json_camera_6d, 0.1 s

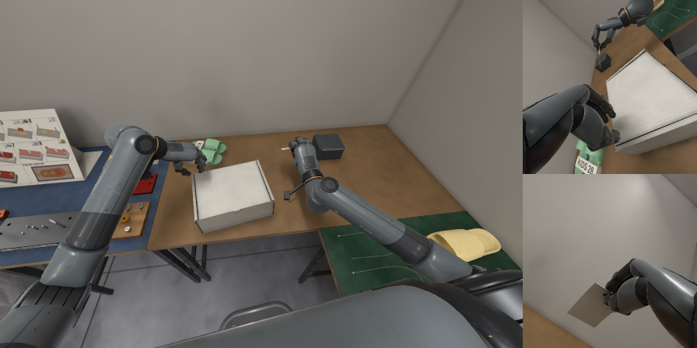R 116 -91 675, -15 -37 92, -8 -92 -39, 0, tips 17 46 122, 24 56 124, 6 58 124, -13 53 120. L -231 -12 636, -3 52 85, -88 39 -27, 23, tips 17 -27 123, 25 -66 124, 6 -67 124, -14 -67 121. Base. Head -12 50. Camera 1475, 0 -64 -77
{"right": {"position": [0.116, -0.091, 0.675], "rotation": [-0.985, 0.135, -0.108, -0.083, -0.918, -0.387], "gripper": 0.000, "thumb": [0.017, 0.046, 0.122], "index": [0.024, 0.056, 0.124], "middle": [0.006, 0.058, 0.124], "ring": [-0.013, 0.053, 0.120]}, "left": {"position": [-0.231, -0.012, 0.636], "rotation": [0.475, 0.759, -0.446, -0.880, 0.394, -0.266], "gripper": 0.023, "thumb": [0.017, -0.027, 0.123], "index": [0.025, -0.066, 0.124], "middle": [0.006, -0.067, 0.124], "ring": [-0.014, -0.067, 0.121]}, "base": [0.000, 0.000, 0.000], "head": [-0.209, 0.874]}

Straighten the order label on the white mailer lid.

{"right": {"position": [0.061, -0.075, 0.659], "rotation": [-0.978, 0.161, -0.130, -0.100, -0.916, -0.388], "gripper": 0.000, "thumb": [0.021, 0.068, 0.111], "index": [0.023, 0.041, 0.118], "middle": [0.006, 0.049, 0.120], "ring": [-0.013, 0.051, 0.119]}, "left": {"position": [-0.231, -0.012, 0.637], "rotation": [0.476, 0.758, -0.446, -0.879, 0.396, -0.266], "gripper": 0.023, "thumb": [0.017, -0.027, 0.123], "index": [0.025, -0.067, 0.124], "middle": [0.006, -0.067, 0.124], "ring": [-0.015, -0.067, 0.121]}, "base": [0.000, 0.000, 0.000], "head": [-0.207, 0.872]}
